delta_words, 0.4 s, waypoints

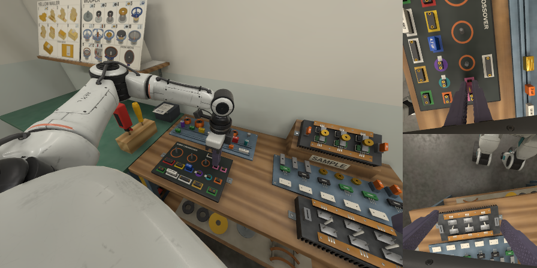R 364 237 25, 0 100 0, -75 0 66, 128. L 60 432 345, 0 100 0, 41 0 91, 11. Base. Head 41 40. Camera 472, 0 64 77, 100 0 0

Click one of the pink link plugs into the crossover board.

L down 11 away 1 tipaway 0 close 11 B500500500
